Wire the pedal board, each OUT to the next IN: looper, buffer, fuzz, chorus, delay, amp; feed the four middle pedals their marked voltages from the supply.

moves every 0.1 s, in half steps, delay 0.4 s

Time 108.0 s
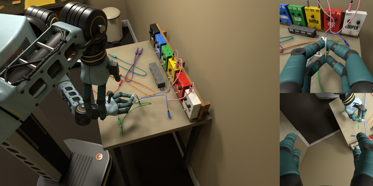C551 R470611338500600500522500597112t519434631i519566631m481566631r481434631e427570278 L480689390580531552554500416000t518505632i519492632m481495632r481505632e391673424

L516490502490542519500
L516490502492544519500
L516490500494546519500
L516490498496546520500
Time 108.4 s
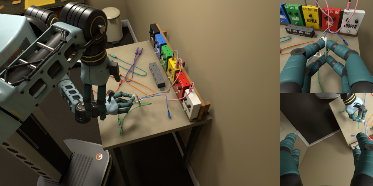C551 R470611338500600500522500597112t519434631i519566631m481566631r481434631e427570278 L481689390582536544547500412000t518505632i519492632m481495632r481505632e390673429

L514492498496546520500
L514494498498546520500e529484568
L514494498498546520500
L512494497500548520500
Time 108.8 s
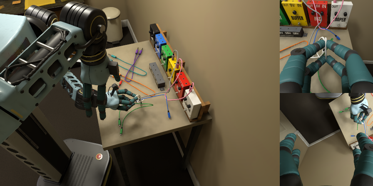C551 R470611339500600500522500597112t519434631i519566631m481566631r481434631e427570278 L484688390585547522525500403000t518505632i519492632m481495632r481505632e390671438

L513496495500548520500
L511496495502548520500
L511496495504548519500
L509498495504548519500e562464561
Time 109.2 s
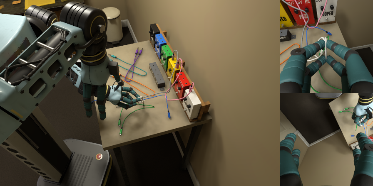C551 R470611339500600500522500597112t519434631i519566631m481566631r481434631e427570278 L487688389582557500500500400000t518505632i519492632m481495632r481505632e395669449

L509498495506548517500e564460559
L509500495506548515500e564456554
L509500495506548515500e563454547
L509502493507548513500e560454541
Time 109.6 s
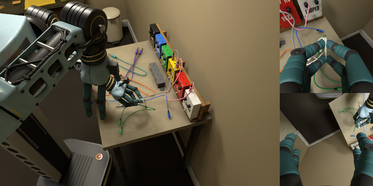C551 R471611339500600500522500597112t519434631i519566631m481566631r481434631e426570278 L489688388573565481474500403000t518505632i519492632m481495632r481505632e403664459

L507502493507548513500
L507502493509548513500
L505502492511548513500
L505504494511548511500
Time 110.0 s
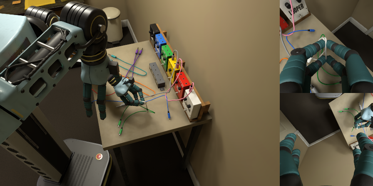C551 R471611339500600500522500597112t519434631i519566631m481566631r481434631e426570278 L490688387560572466450500413000t518505632i519492632m481495632r481505632e412657467

L503508494513546511500
L501512494515546512500
L498516496517546512500
L496530500521544512500
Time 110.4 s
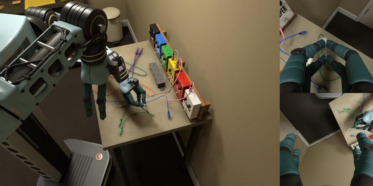C551 R471611339500600500522500597112t519434631i519566631m481566631r481434631e427570278 L491689386544578456429500429000t518505632i519492632m481495632r481505632e421652470

L495546506523540513500
L492558513527530513500
L492566521531522514500
L489566529535512514500
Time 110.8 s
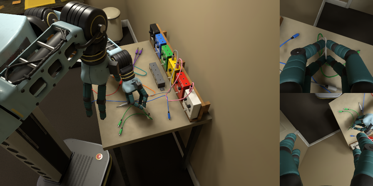C551 R471611339500600500522500597112t519434631i519566631m481566631r481434631e426570278 L491691385528584453414500449000t518505632i519492632m481495632r481505632e428649469

L488566535537508514500
L488564535541504515500
L488560533541502515500
L491542523533500510500
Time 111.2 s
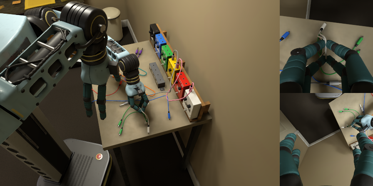C551 R471611339500600500522500597112t519434631i519566631m481566631r481434631e426570278 L490701387514592463407500464000t518505632i519492632m481495632r481505632e433651465

hold
hold
hold
hold
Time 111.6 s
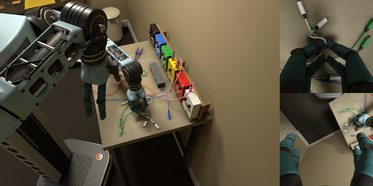C551 R471611339500600500522500597112t519434631i519566631m481566631r481434631e426570278 L489711393505598482406499467000t518505632i519492632m481495632r481505632e436652460

hold
hold
hold
hold
